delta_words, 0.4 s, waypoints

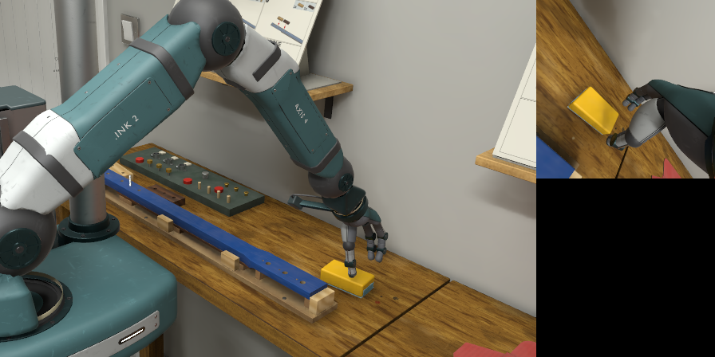R 213 610 1047, 14 98 -11, 62 0 78, 64, tips 15 7 125, 21 87 126, 4 87 126. Base. Camera 1547, 2 39 92, 100 -5 0

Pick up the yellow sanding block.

R left 20 down 3 away 22 tipaway 1 ccw 1 tipleft 1 close 1t500500500 B500500500
